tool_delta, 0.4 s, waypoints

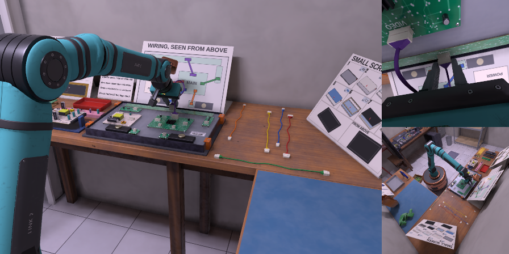R -81 482 1215, 19 79 58, -95 0 30, 27. Base. Camera 1347, 0 44 90, 100 1 0

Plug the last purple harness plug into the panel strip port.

R505500503500501500496 B500500500
